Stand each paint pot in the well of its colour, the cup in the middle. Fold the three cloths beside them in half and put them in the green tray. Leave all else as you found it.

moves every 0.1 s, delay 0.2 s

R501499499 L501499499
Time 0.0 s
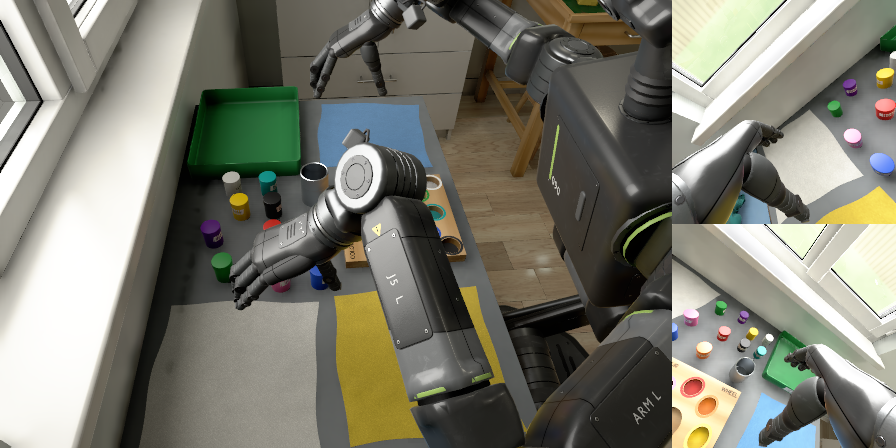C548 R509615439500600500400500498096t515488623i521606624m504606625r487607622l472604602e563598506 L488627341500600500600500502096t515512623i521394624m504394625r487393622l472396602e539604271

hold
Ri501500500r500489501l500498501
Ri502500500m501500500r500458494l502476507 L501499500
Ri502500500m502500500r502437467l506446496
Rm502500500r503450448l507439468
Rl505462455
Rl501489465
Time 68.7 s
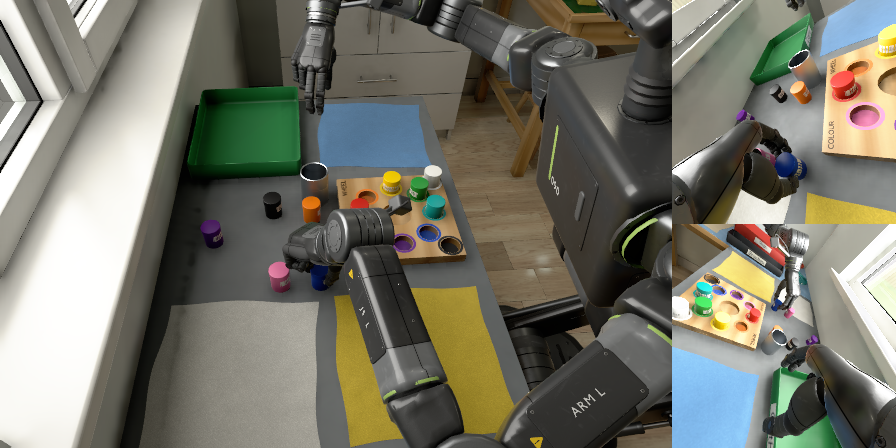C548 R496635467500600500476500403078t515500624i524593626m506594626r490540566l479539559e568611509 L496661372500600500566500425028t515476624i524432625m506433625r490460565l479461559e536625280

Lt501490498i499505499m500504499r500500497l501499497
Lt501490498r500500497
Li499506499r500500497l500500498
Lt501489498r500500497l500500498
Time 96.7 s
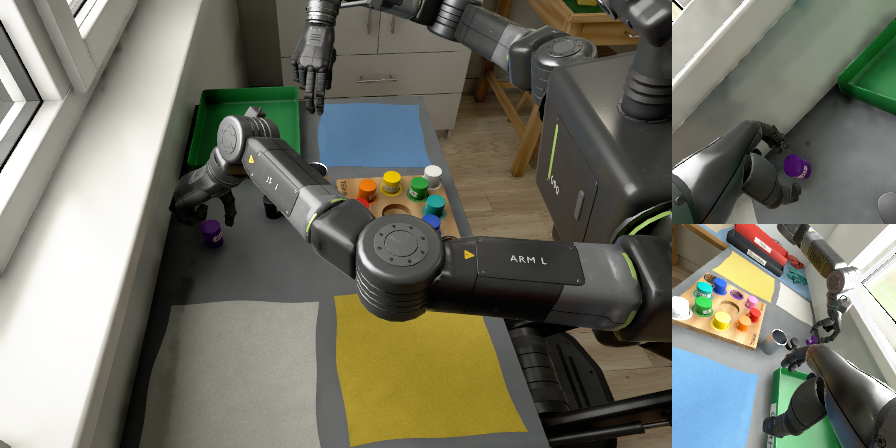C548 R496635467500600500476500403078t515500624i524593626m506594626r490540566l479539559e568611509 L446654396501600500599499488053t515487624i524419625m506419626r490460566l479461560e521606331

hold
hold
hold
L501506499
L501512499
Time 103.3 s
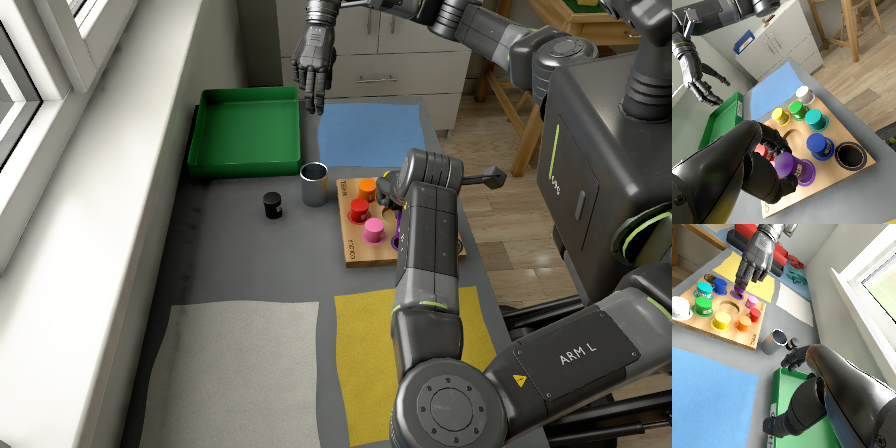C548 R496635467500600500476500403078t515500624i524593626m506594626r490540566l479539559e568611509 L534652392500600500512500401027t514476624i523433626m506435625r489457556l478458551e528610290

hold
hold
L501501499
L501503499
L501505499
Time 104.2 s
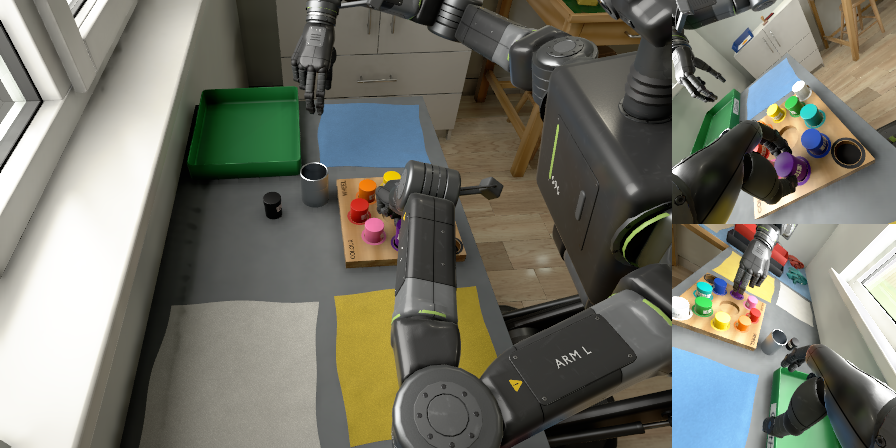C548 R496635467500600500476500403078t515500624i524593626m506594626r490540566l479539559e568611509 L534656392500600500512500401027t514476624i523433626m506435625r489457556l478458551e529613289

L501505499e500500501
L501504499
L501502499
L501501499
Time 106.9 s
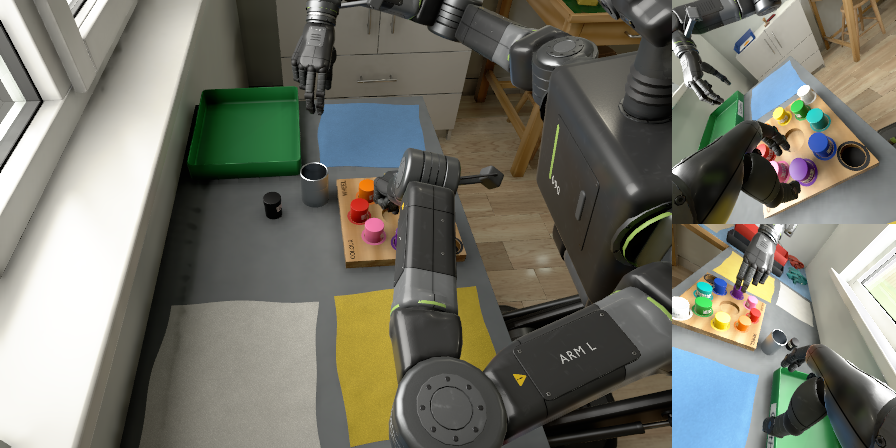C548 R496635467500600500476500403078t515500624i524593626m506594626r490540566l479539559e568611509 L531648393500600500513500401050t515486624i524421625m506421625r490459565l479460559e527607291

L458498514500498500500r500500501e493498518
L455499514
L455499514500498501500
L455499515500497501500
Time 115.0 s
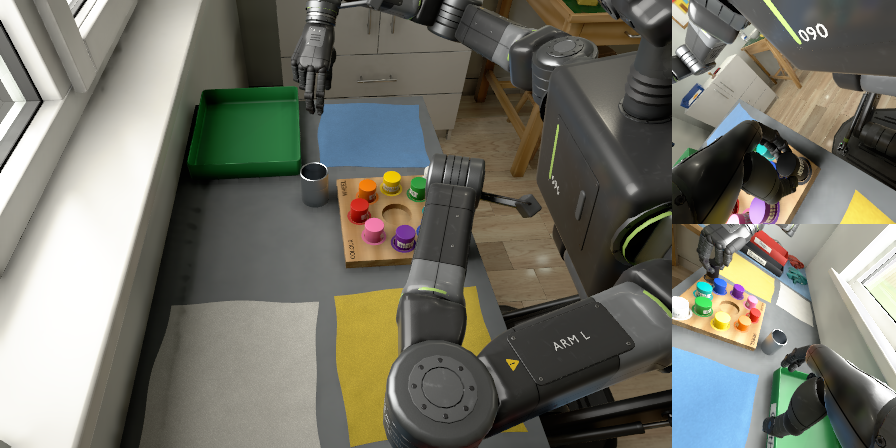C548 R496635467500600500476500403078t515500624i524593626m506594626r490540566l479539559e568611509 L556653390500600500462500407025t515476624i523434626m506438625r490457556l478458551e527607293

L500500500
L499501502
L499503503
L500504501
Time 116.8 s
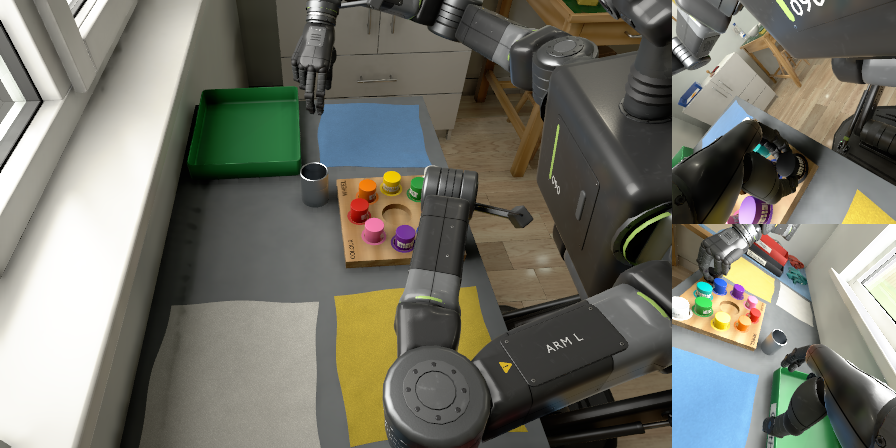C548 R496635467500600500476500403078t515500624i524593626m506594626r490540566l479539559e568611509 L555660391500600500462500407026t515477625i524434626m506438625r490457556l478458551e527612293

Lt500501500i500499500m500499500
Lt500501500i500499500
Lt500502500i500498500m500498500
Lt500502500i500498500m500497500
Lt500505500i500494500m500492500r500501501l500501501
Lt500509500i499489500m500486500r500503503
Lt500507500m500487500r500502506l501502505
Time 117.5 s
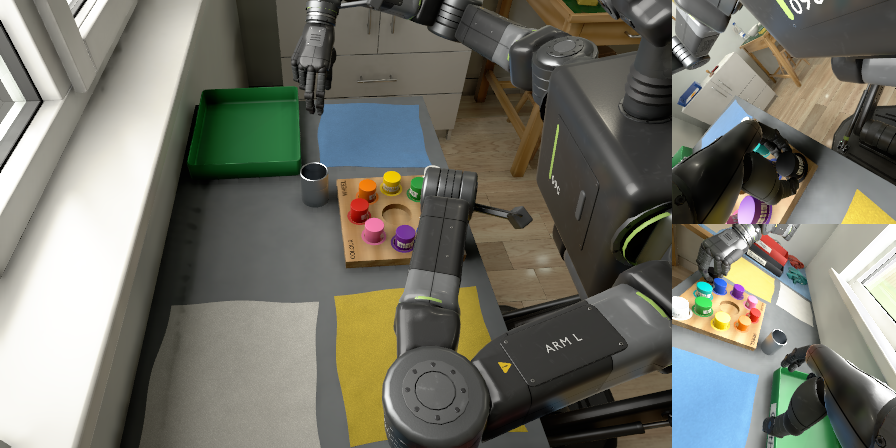C548 R496635467500600500476500403078t515500624i524593626m506594626r490540566l479539559e568611509 L555660391500600500462500407031t515479625i524432626m506435625r490457556l478458551e527612293

Lt500503500l501501503
Lr500500503l501501506
Lr500500502
Lr500500502l500500504
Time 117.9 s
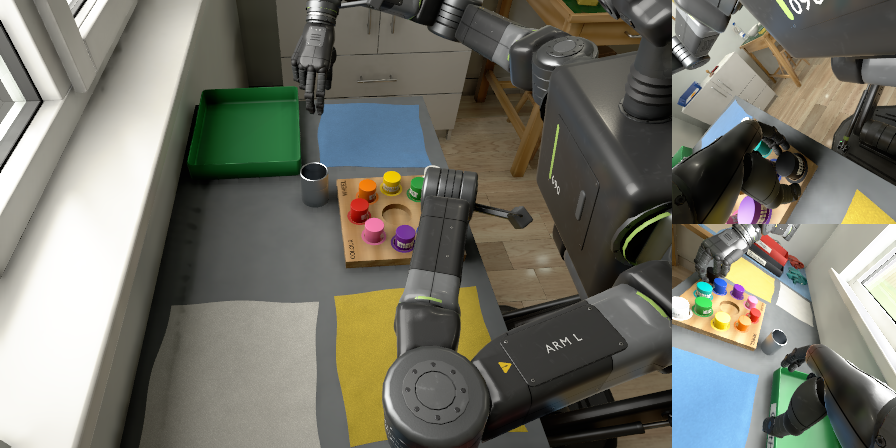C548 R496635467500600500476500403078t515500624i524593626m506594626r490540566l479539559e568611509 L556660391500600500462500407051t514487625i523421626m506421625r490460561l478460555e527612293

Lr500500502l500500502
Lr500500502
Lr500500502
hold
L501498500r500500501
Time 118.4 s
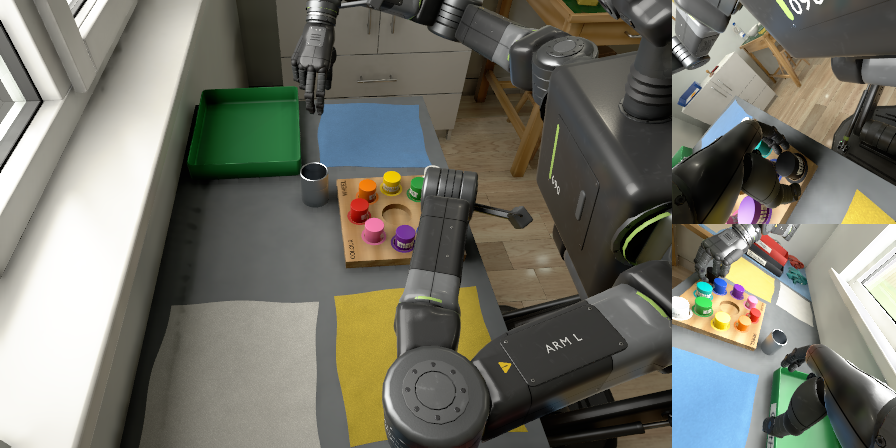C548 R496635467500600500476500403078t515500624i524593626m506594626r490540566l479539559e568611509 L556660391500600500462500407051t514487625i523421626m506420625r490460565l478461560e527612293

L501492500
L501485499
L500480498
L499479497
L497477495500498500500
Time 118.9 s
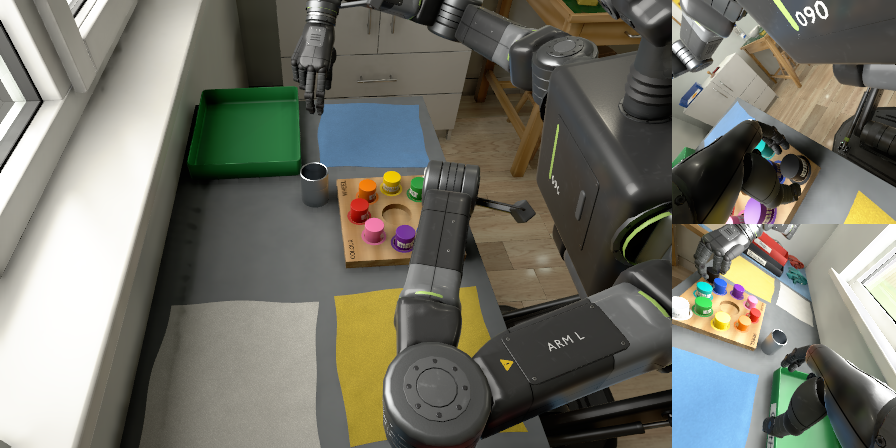C548 R496635467500600500476500403078t515500624i524593626m506594626r490540566l479539559e568611509 L555655391500600500462500407051t514487625i523421626m506420625r490460566l479461560e527609293

L494477492500495500500e503483491
L490480487500492500500
L485483482500489500500
L481489478500487500500
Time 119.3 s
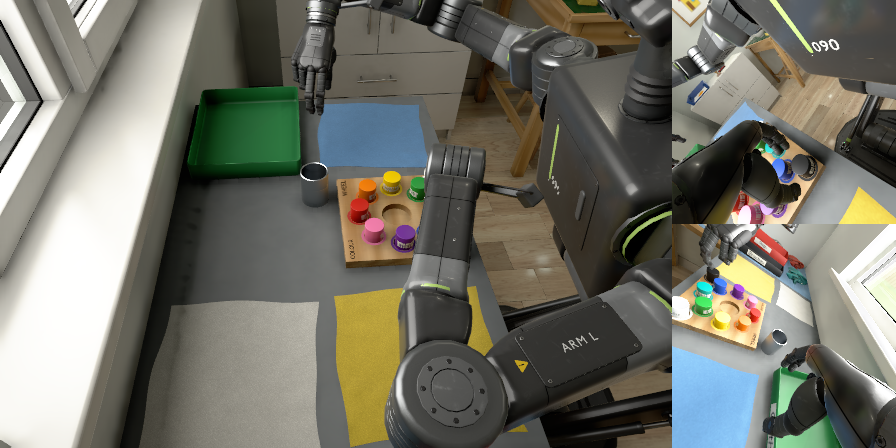C548 R496636467500600500476500403078t515500624i524593626m506594626r490540566l479539559e568611509 L553646388500600500468500405051t514487625i523421626m506420625r490460566l479461560e528603289

L479493476500486500500
L477496474500486500500
L476496472500485500500t501497500i500503500m500503500
L475497471499484500500t501495500i500505500m500505500
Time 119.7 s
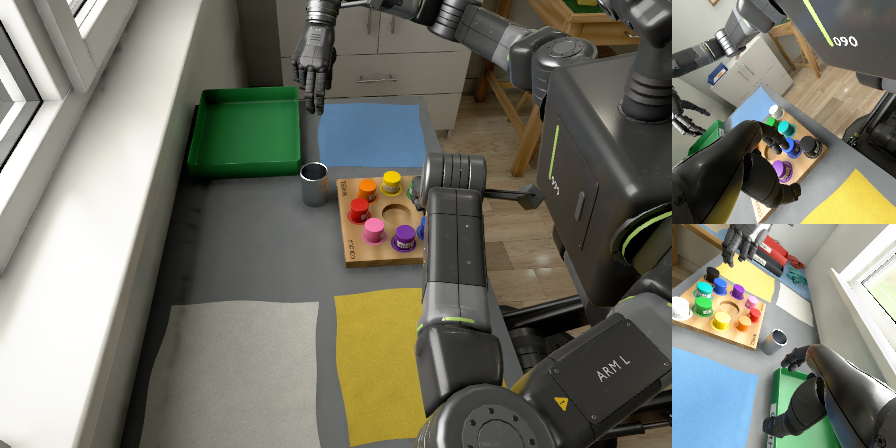C548 R496635467500600500476500403078t515500624i524593626m506594626r490540566l479539559e568611509 L544643378500600500487501401051t514487625i523421626m506420625r490460566l479461560e535602277

L475497471499484500500t500495500i500506500m500505500
L474497470500484500500t500495500m500505500e524496474
R501499499 L473497469500483501500t500498500m500501500
R501499494 L473496469500482501500t500493499i500504499m500503499r500500499l500500499
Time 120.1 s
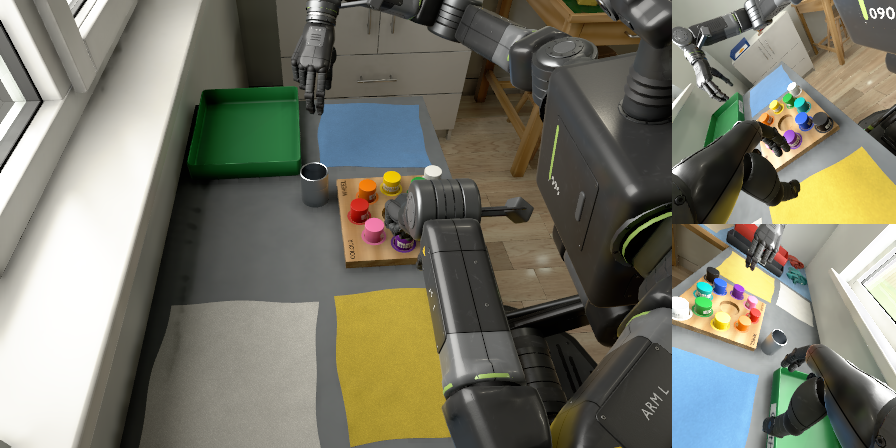C548 R496635467500600500476500403078t515500624i524593626m506594626r490540566l479539559e568611509 L533642366501600500511500401040t515481625i523427626m506426625r490460566l479461560e545601265

R500501489 L472497468500482500500t500499500i500501500m500501500r500500501l501500500
R499501485 L471497468500482500500t500499500r500500501
R499502483 L470499467499482500500r500500501
R500502481 L469500468499482500500
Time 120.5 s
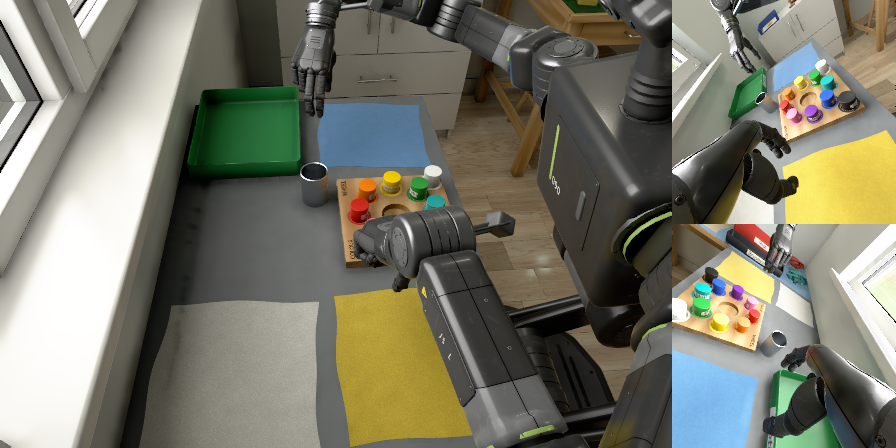C548 R495636463500600500476500403078t515500624i524593626m506594626r490540566l479539559e567612508 L521641353500600501536500407035t515478624i523428626m506428625r490460566l479461560e554601257

R500503479 L469502470500482500500
R499503477 L469503471500482501500
R499503476 L470504472500482501500
R499503475 L469505472499482500500e505498497
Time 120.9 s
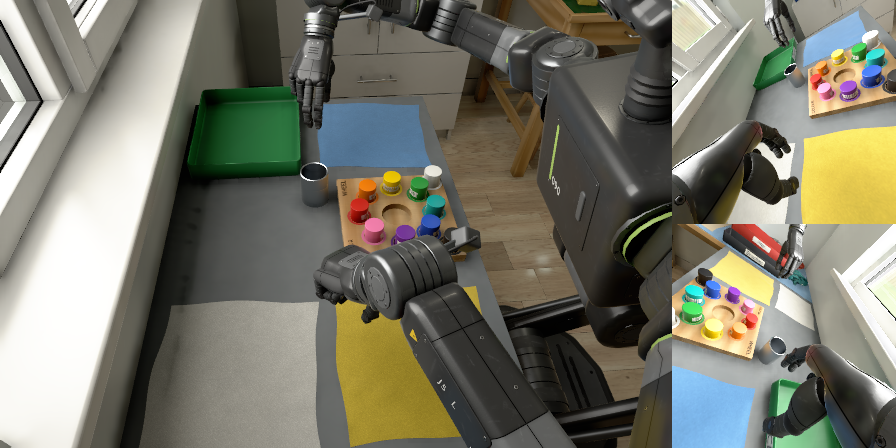C548 R495638455500600500476500403078t515500624i524593626m506594626r490540566l479539559e564613507 L507642341500600500559500419035t515478625i523428626m506428625r490460566l479461560e560602253

R499503474 L470505474499483500500
R499503473 L470504475500483501500
R499504474 L471505474500483501500
R499504475 L471504474500484501500
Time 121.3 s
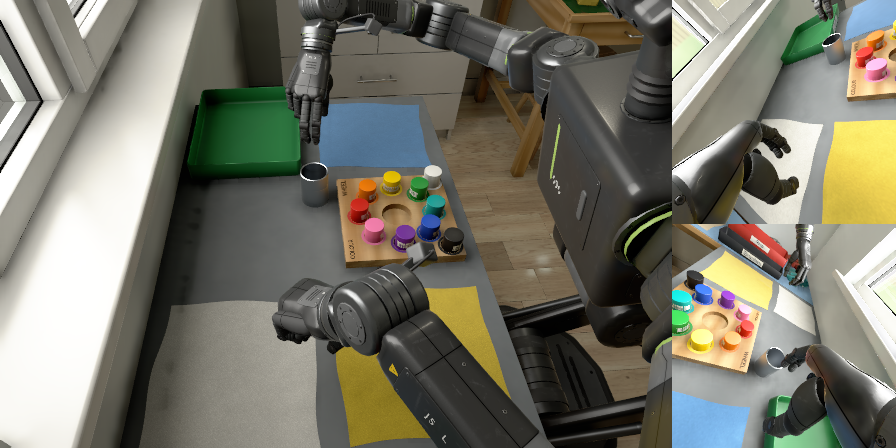C548 R494639444500600500476500403078t515500624i524593626m506594626r490540566l479539559e560615504 L494644329501600500578500437035t515478625i523428626m506428625r490460566l479461560e561602252

R499505476 L473504476499485500500
R499505477 L474504478499485500500
R499506479 L476504479500486501500
R500506482 L477505479500486501500
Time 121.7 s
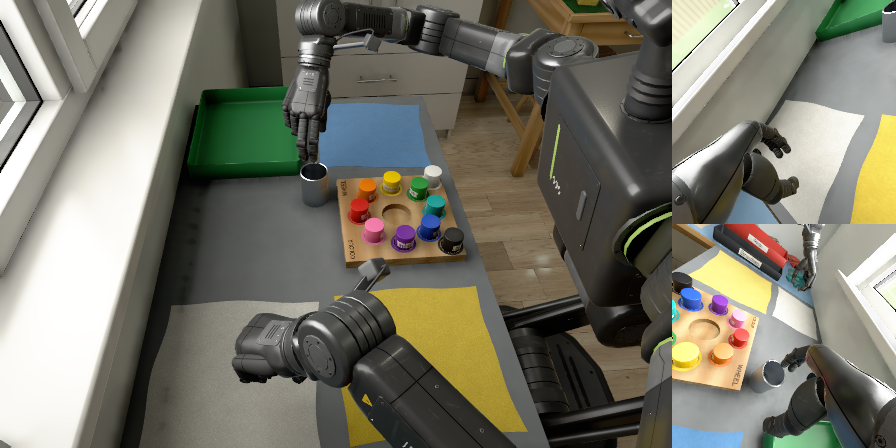C548 R493642434501600500476501403078t515500624i524593626m506594626r490540566l479539559e555617501 L482647319501600500590499456035t515478625i523428626m506428625r490460566l479461560e560603253

R500506484 L478505480500487501500
R500505487 L481507484500488500500e493499504
R501505489e496501497 L483510485500489500500
R501503494e498498499 L486512488499493501500
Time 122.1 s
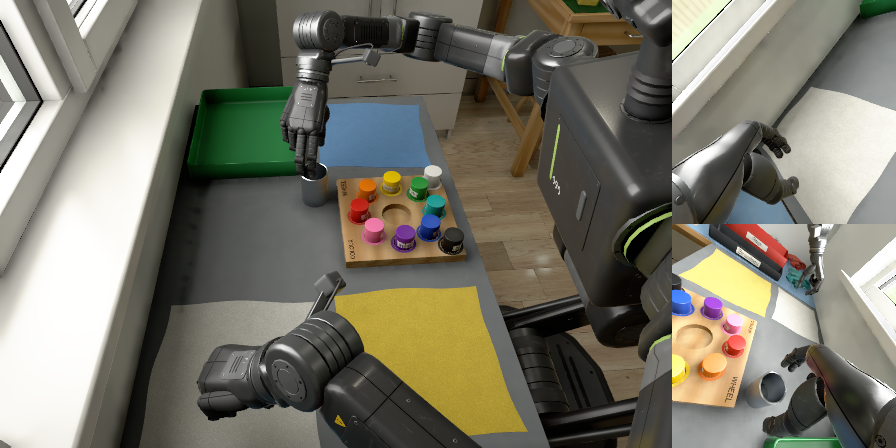C548 R493645427500600500476500403078t515500624i524593626m506594626r490540566l479539559e552619498 L473650311501600501596500474035t515478625i523428626m506428625r490460566l479461560e558604255

L489513490499496501500
L492515493
L494513495
L498508497
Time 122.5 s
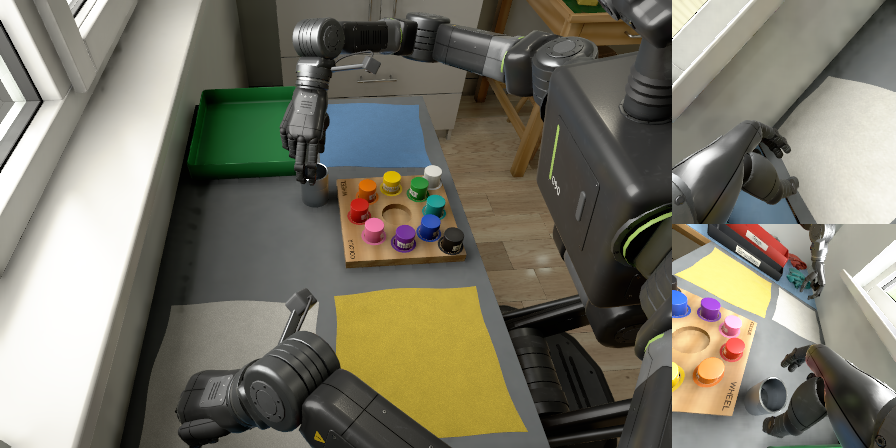C548 R493646425500600500476500403078t515500624i524593626m506594626r490540566l479539559e552618498 L467656307500600500598500481035t515478625i523428626m506428625r490460566l479461560e556605256

L500502499
hold
hold
hold
hold
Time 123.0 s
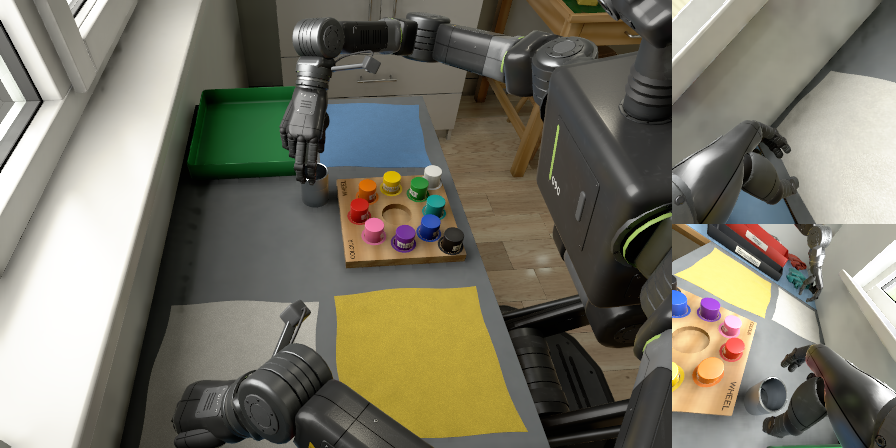C548 R493646426500600500476500403078t515500624i524593626m506594626r490540566l479539559e552618498 L467658306500600500598500481035t515478625i523428626m506428625r490460566l479461560e555606256

R501500501 L501499501
hold
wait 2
R500506501
R500514501
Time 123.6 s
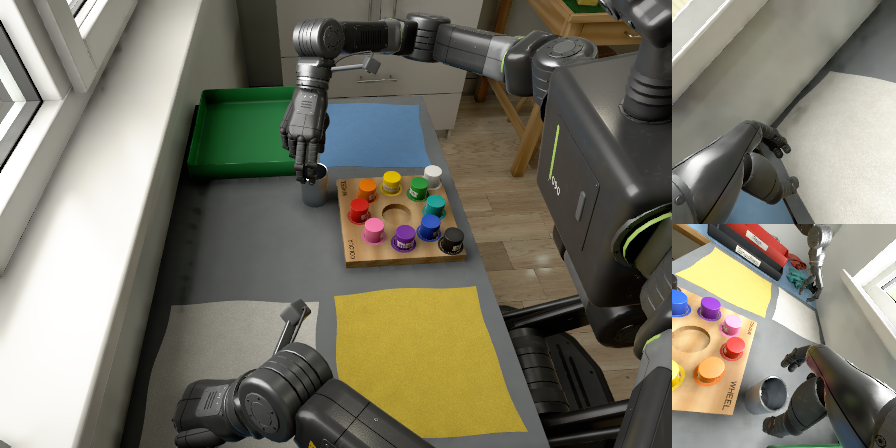C548 R493646426500600500476500403078t515500624i524593626m506594626r490540566l479539559e552618498 L467658306500600500598500481035t515478625i523428626m506428625r490460566l479461560e555606256

R501519502
R502517501
R501510501
hold
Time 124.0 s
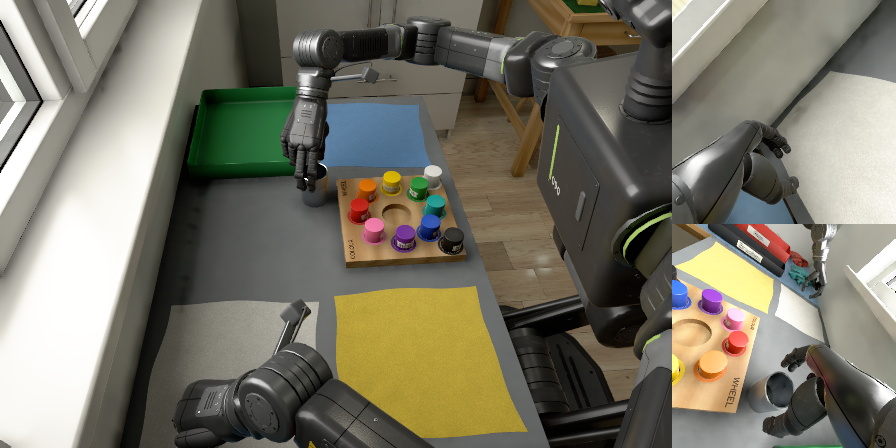C548 R492653426500600500476500403078t515500624i524593626m506594626r490540566l479539559e553621498 L467658306500600500598500481035t515478625i523428626m506428625r490460566l479461560e555606256

hold
R501499500
Rt500506500i500496500m500495500
hold
Rt500505500i500496500m500495500
Rt500505500i500496500m500495500
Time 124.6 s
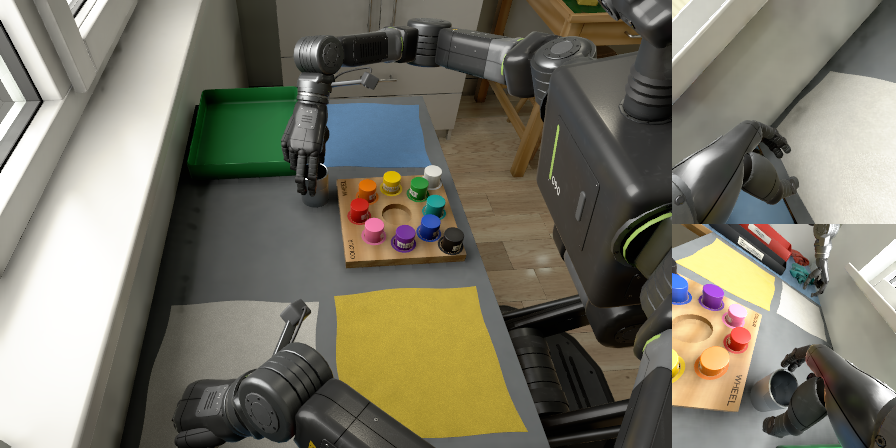C548 R492654426500600500476500403073t515503624i524591626m506591626r490540566l479539559e554621499 L467658306500600500598500481035t515478625i523428626m506428625r490460566l479461560e555606256

Rt500505500i500496500m500495500
Rt500505500i500496500m500495500
Rt500505500i500496500m500495500
Rt500504500i500496500m500495500
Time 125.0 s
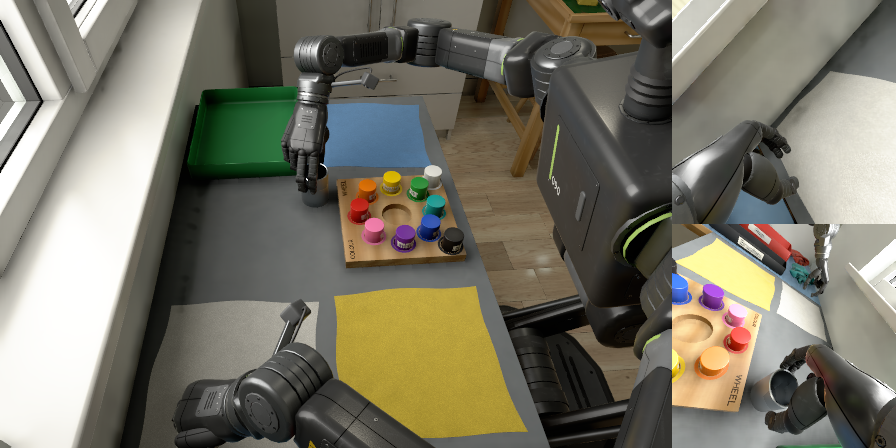C548 R492654426500600500476500403061t515509624i523586626m506585626r490540566l479539559e554621499 L467658306500600500598500481035t515478625i523428626m506428625r490460566l479461560e555606256

Rt500504500i500496500m500495500
Rt500504500i500495500m500499500
Rt500499500i500495500
Rt500502500i500499500m500498499
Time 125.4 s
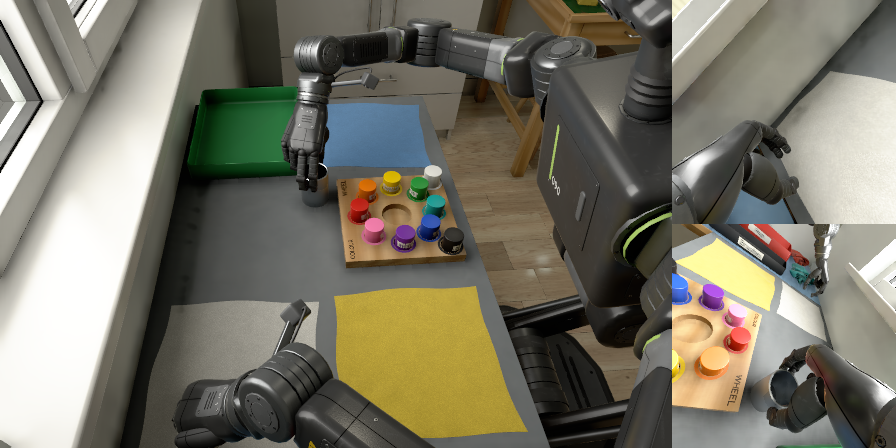C548 R492654426500600500476500403052t515513624i523581626m506580626r490540566l479539559e554621499 L467658306500600500598500481035t515478625i523428626m506428625r490460566l479461560e555606256

Rt500509499i500497499m500494498r500500498l500500499
Rt501517498i499494499m500492498r500500497l500500497
Rt501518497i499492499m500491498l501500497
Rt501518497i499491499m500490498r500500497
Rr500500497l501501497
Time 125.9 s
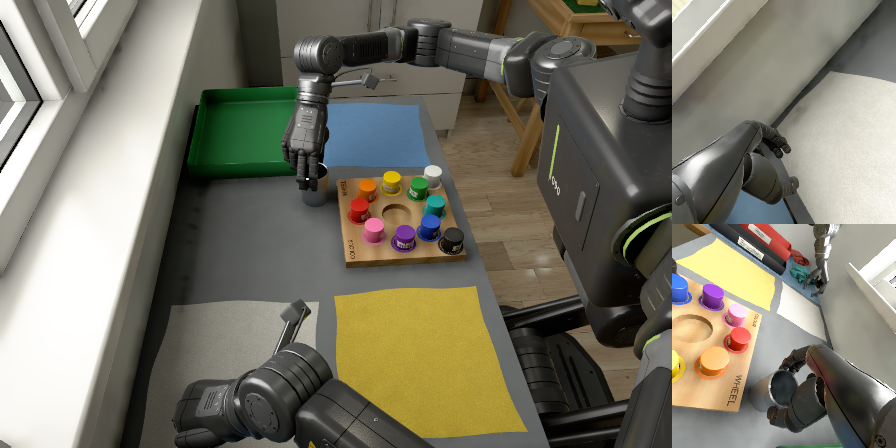C548 R492654426500600500476500403049t515515624i524579625m506579625r490540564l479539557e554621499 L467658306500600500598500481035t515478625i523428626m506428625r490460566l479461560e555606256

hold
Rr500500497l500500498
R501494500r500500497l500500498
R501486500
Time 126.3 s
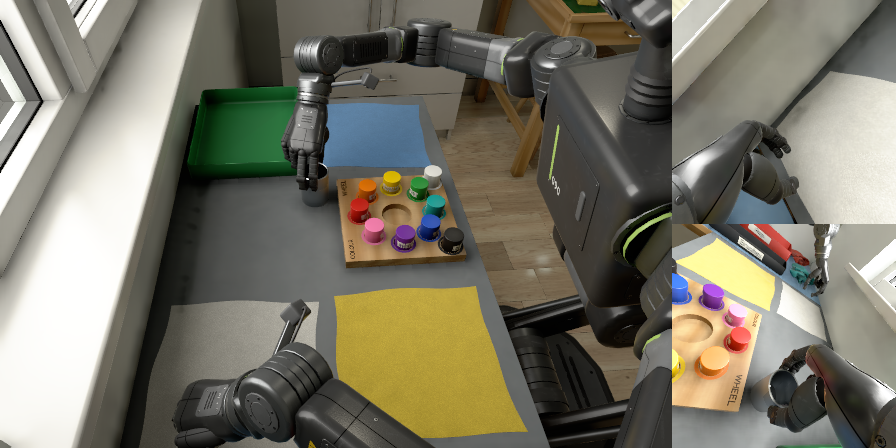C548 R492654426500600500476500403049t515515624i523579625m506579625r491540560l479540554e554621499 L467658306500600500598500481035t515478625i523428626m506428625r490460566l479461560e555606256

R501477500
R501471500r499501498l500501499
R505468498
R512468495
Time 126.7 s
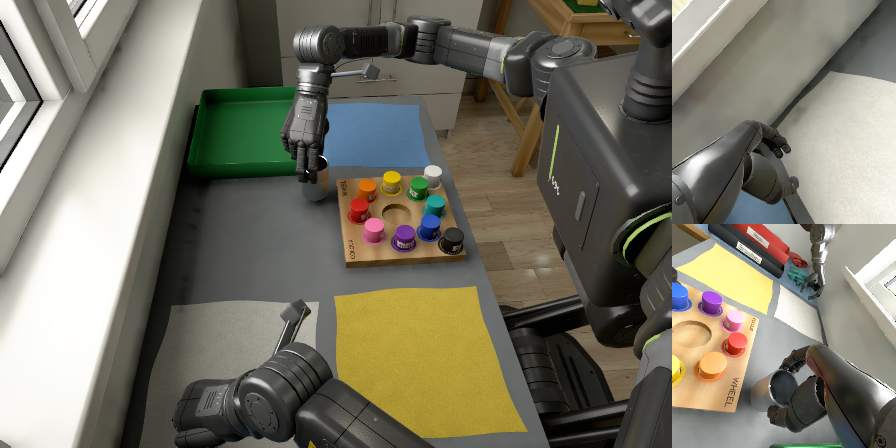C548 R492646426500600500476500403049t515515624i523579625m506579625r490540558l479540552e552619498 L467658306500600500598500481035t515478625i523428626m506428625r490460566l479461560e555606256

R522475491r500502499l500501499
R533487488
R540495485e512495510
R543498483
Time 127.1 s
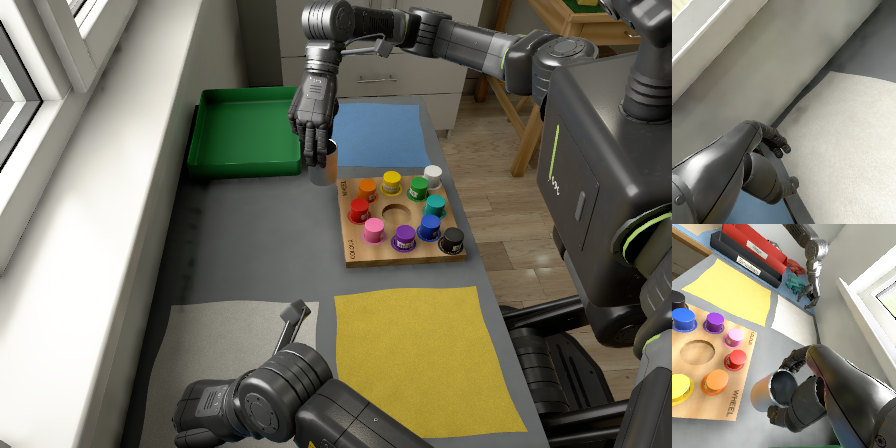C548 R499637424500600500476500403049t515515624i523579625m506579625r490542556l478541551e552616499 L467658306500600500598500481035t515478625i523428626m506428625r490460566l479461560e555606256

R542499482
R542499483
R541500484
R538500485
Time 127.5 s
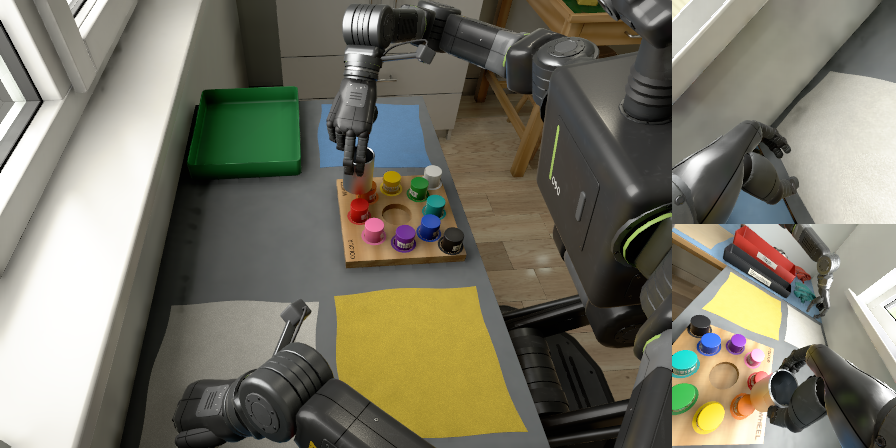C548 R516637417500600500476500403049t515515624i523579625m506579625r490542556l478542551e557614502 L467658306500600500598500481035t515478625i523428626m506428625r490460566l479461560e555606256

R532505487
R524513491
R515520494
R507520498
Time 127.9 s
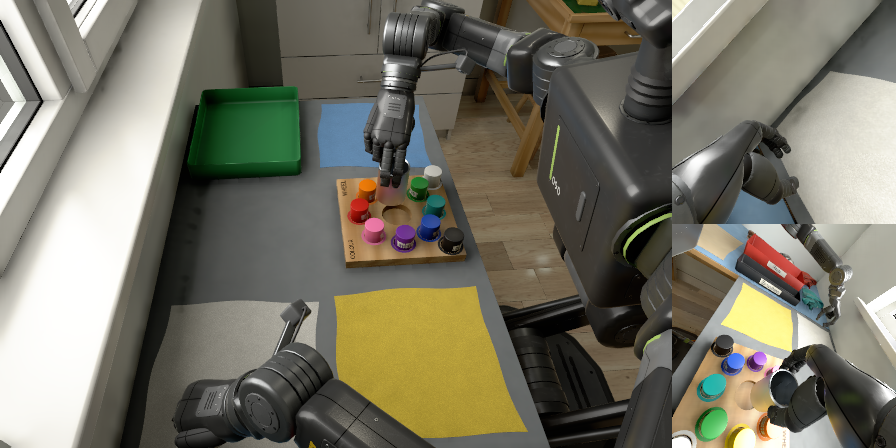C548 R531640410500600500476500403049t515515624i523579625m506579625r490542556l478542551e559615504 L467658306500600500598500481035t515478625i523428626m506428625r490460566l479461560e555606256

R503515500
R501507501
hold
hold
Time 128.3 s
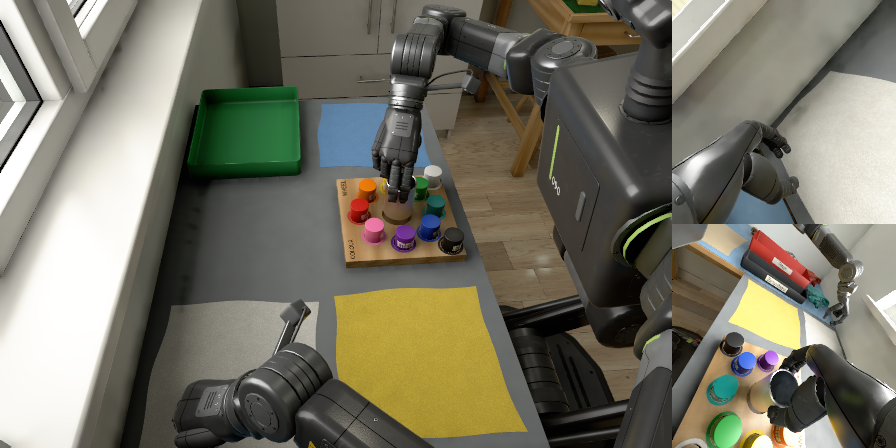C548 R533646410500600500476500403049t515515624i523579625m506579625r490542556l478542551e561617505 L467658306500600500598500481035t515478625i523428626m506428625r490460566l479461560e555606256

R501500500
R501501501
R501503501
R501504501
R501505500
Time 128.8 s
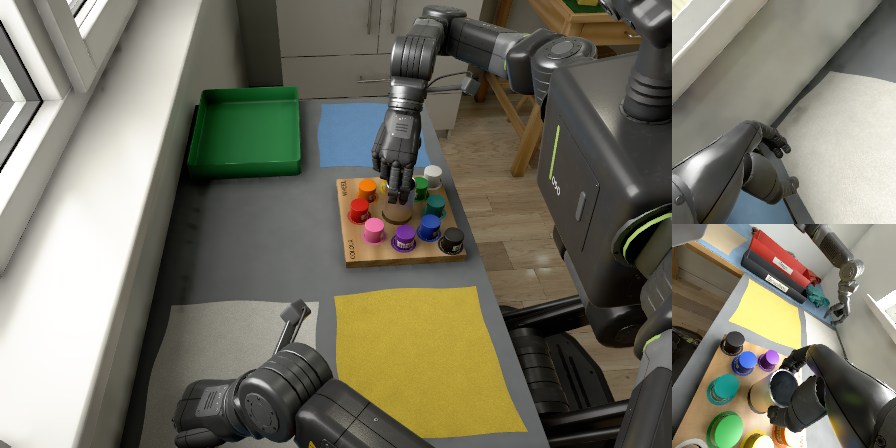C548 R533647410500600500476500403049t515515624i523579625m506579625r490542556l478542551e562618505 L467658306500600500598500481035t515478625i523428626m506428625r490460566l479461560e555606256

R501505500
R501505500
R501505500
R500504500
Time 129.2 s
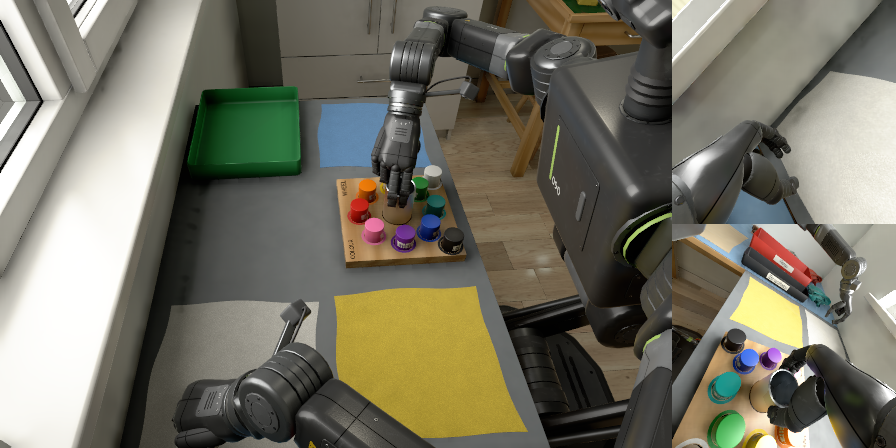C548 R533650410500600500476500403049t515515624i523579625m506579625r490542556l478542551e562619505 L467658306500600500598500481035t515478625i523428626m506428625r490460566l479461560e555606256

R501504500
R501503501
R501502501
R501501500
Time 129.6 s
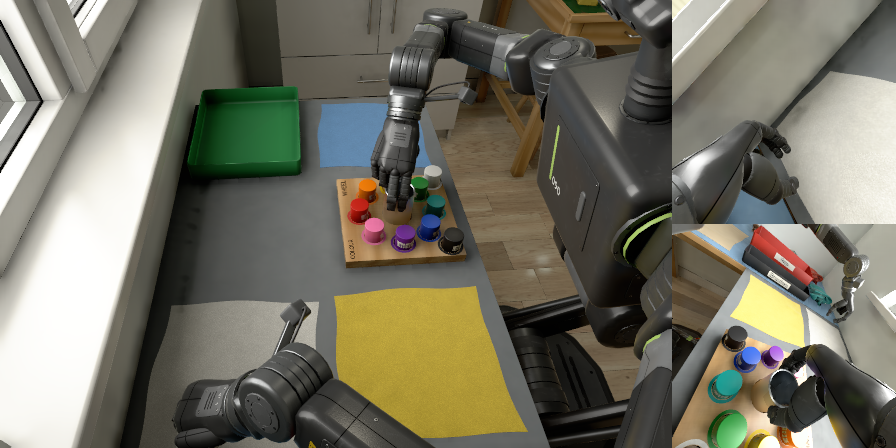C548 R533652410500600500476500403049t515515624i523579625m506579625r490542556l478542551e563620505 L467658306500600500598500481035t515478625i523428626m506428625r490460566l479461560e555606256

R501500500
hold
hold
Rt501509499i500496500m500495500
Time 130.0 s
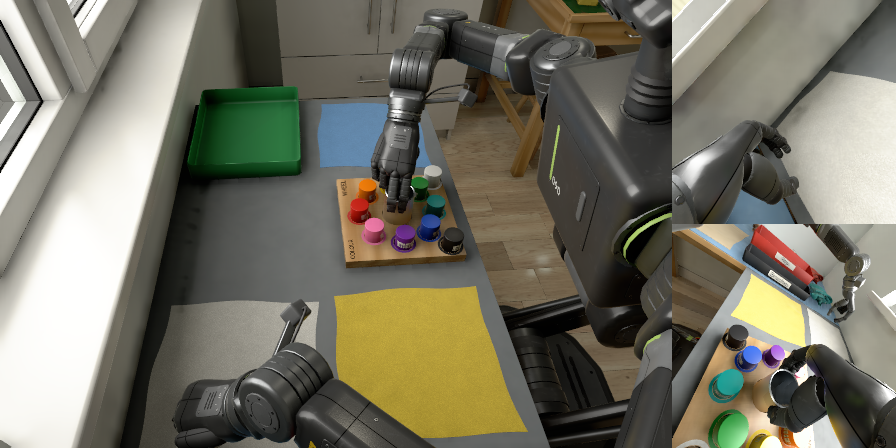C548 R533652410500600500476500403049t515515624i523579625m506579625r490542556l478542551e563620505 L467658306500600500598500481035t515478625i523428626m506428625r490460566l479461560e555606256

Rt499500500i500499500m500499500
Rt500499500i500501500m500501500
Rt500499500i500502500m500502500
Rt500498500i500502500m500502500
Rt500497500i500503500m500503500
Rt500492500i500507500m500507500r500500503l500500502
Ri500506500r500499504l500499503
Rr500497504l501498506
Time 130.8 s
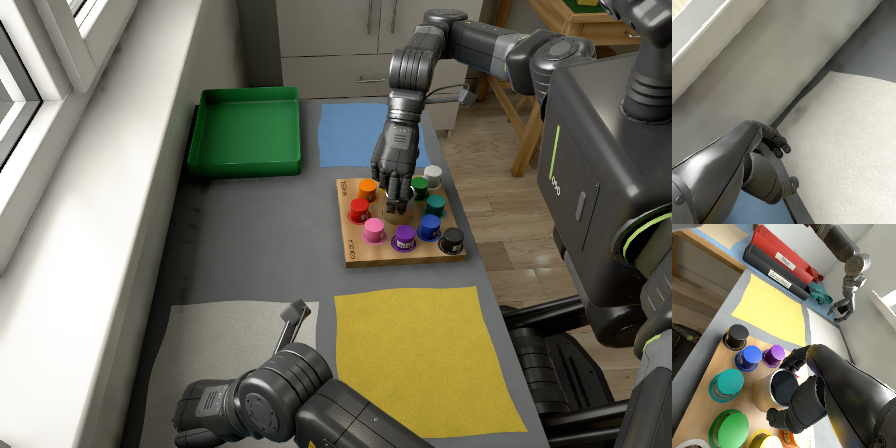C548 R533652410500600500476500403059t515510624i524585625m506584625r490542557l478542551e563620505 L467658306500600500598500481035t515478625i523428626m506428625r490460566l479461560e555606256

Rr500499505
Rl500500503
Rr500500504l500500502
Rr500500502l500500502
